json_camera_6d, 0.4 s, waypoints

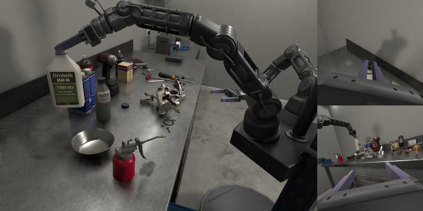R 374 -63 1277, -95 5 -32, -30 -48 82, 108. L -343 -201 704, -90 44 5, -18 -48 86, 16. Camera 1426, 8 -88 -47
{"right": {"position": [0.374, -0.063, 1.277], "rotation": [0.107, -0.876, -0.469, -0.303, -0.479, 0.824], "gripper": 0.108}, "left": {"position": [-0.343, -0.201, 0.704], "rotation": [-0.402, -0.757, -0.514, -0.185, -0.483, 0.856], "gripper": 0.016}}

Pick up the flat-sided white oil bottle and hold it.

{"right": {"position": [0.373, -0.063, 1.277], "rotation": [0.107, -0.876, -0.469, -0.302, -0.479, 0.824], "gripper": 0.108}, "left": {"position": [-0.241, -0.288, 0.677], "rotation": [-0.396, -0.827, -0.400, 0.092, -0.469, 0.879], "gripper": 0.000}}
